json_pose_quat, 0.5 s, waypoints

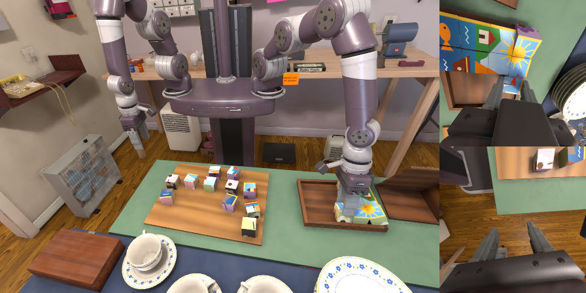R 289 -271 901, 0 0 -100, 99 10 0, 60. L 436 423 819, 20 1 -98, 98 6 20, 38. Base. Camera 894 202 1357, -78 -22 -59, -20 98 -9
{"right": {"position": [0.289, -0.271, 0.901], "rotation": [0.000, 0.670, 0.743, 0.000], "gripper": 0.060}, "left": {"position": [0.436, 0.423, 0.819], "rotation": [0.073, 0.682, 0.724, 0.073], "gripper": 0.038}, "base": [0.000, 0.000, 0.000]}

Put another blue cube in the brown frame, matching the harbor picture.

{"right": {"position": [0.289, -0.271, 0.902]}, "left": {"position": [0.437, 0.424, 0.814], "rotation": [0.075, 0.681, 0.724, 0.073], "gripper": 0.028}}
